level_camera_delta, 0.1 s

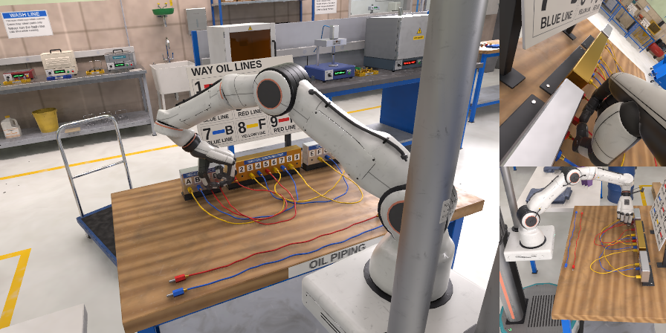R -134 544 1054, 2 100 -4, 92 0 40, 0, tips 25 55 154, 27 75 156, 9 63 90, -14 61 80, -31 59 73. Base. Camera 590, -3 41 91, 100 6 0

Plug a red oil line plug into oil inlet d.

R497500508500500500500t501506498i501495498m500501499r499500499l500500500 B500500500
